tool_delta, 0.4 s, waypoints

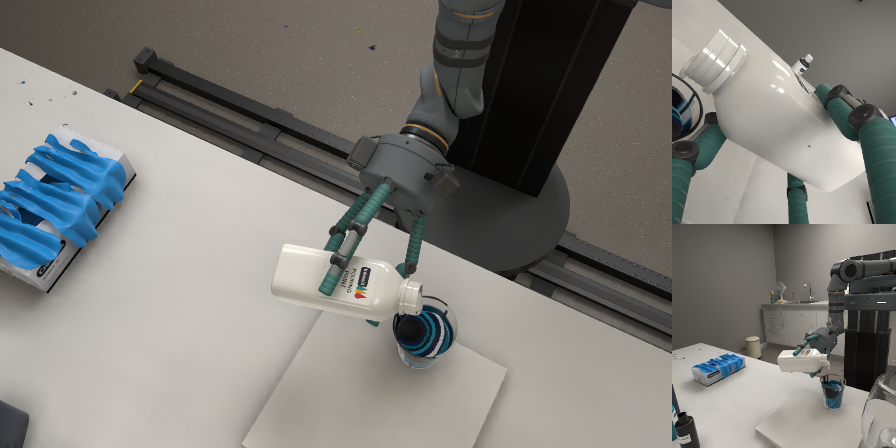R -12 692 279, -49 24 -84, -21 -97 -16, 86. Camera 835, -2 88 48, 100 2 0

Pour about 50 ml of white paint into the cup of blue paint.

R500503500498499495495
